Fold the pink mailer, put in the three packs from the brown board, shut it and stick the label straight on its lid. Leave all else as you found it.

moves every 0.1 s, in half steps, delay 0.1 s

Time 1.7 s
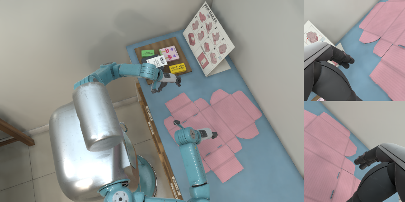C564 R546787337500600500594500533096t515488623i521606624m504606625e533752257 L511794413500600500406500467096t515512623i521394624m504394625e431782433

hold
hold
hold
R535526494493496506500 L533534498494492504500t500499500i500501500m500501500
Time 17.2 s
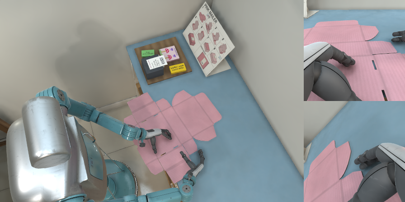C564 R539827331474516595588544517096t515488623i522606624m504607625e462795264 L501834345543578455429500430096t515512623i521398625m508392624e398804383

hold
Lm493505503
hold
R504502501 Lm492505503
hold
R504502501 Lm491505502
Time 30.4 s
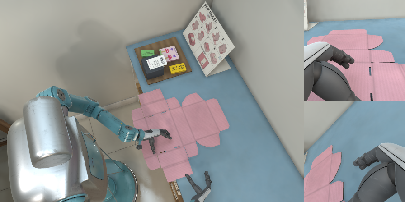C564 R543819302475515596589544516096t515488623i521601626m504606625e461795243 L500825343546579459427507432096t515512623i521394624m504394626e401801392

B501544500
B501542500
B500531500
B500514500
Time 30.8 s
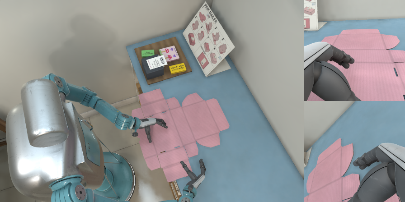C564 R537819320475516596589544516096t515488623i521601626m504606625e456795260 L494825362546579458427507432096t515512623i521394624m504394626e395801409

hold
hold
hold
hold
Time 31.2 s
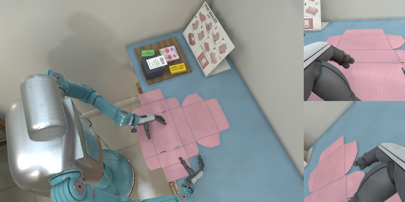C564 R537819321475516596589544516096t515488623i521601626m504606625e456795260 L494825362546579459427507432096t515512623i521394624m504394626e395801409

hold
hold
hold
hold
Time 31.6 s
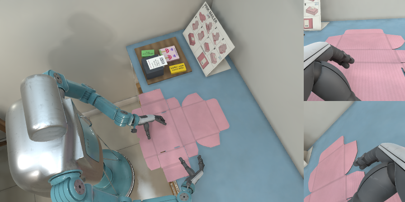C564 R537819321475516596589544516096t515488623i521601626m504606625e456795260 L493825362546579459427507432096t515512623i521394624m504394626e395801409

R501514503 L498526499
R503530503 L495548496
R502536505 L493548495
R502532505 L494532498
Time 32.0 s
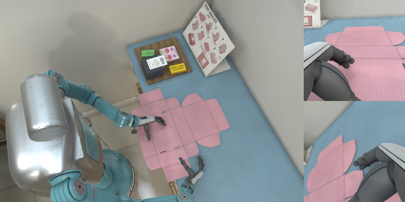C564 R537823322475516596589544516096t515488623i521601626m504606625e457795262 L493832362546579459427507432096t515512623i521394624m504394626e393802408

R501520503 L496518499
hold
Lm499501500
Lt499500500
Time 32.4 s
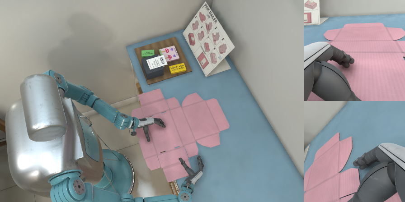C564 R537826322475516596589544516096t515488623i521601626m504606625e457794263 L492834362546578459427508432096t516512623i521394624m505393625e392802407

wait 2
Lm498502500
R501502498
Lm498502501
hold
Lt499500500m498503501
hold
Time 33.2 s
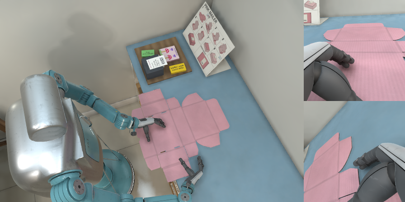C564 R537827322475516596589544516096t515488623i521601626m504606625e457794263 L492834362547578459427508432096t516512623i521394624m504393625e392802407

L498506499501498496500t498500500
L498506499506498485500
L496506499509500478500e477506493
L496506500510500474500
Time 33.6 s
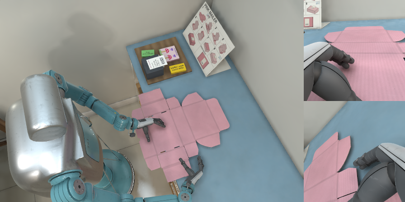C564 R538827322475516596589544516096t515488623i521601626m504606625e457794263 L492834362554575462428517432096t515513623i521394624m503394625e389803406

L496506500510500474500
L496504499510498476500
L494504498510498476500
L494504498510500476500t499498501m501499500e485504490
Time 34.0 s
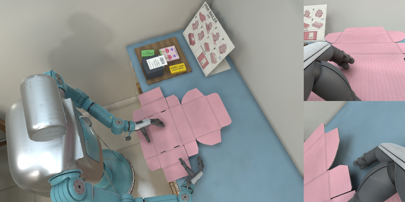C564 R538827322475516596589544516096t515488623i521601626m504606625e457794263 L492835362567567467434535434096t515513623i521394624m503395626e384805403

L496504499507500481500
L498502499m501498500
Lt499498501
hold
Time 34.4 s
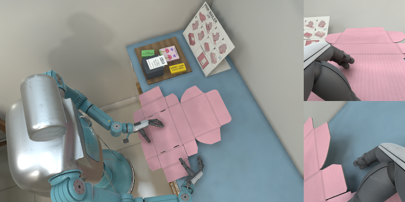C564 R538827322475516596589544516096t515488623i521601626m504606625e457794263 L491835361572562469437542435096t515512623i521394624m504394626e382805402

hold
R522502511 L502500501499500502500
R537502525 L502500501499500504500t500499501
R521500549
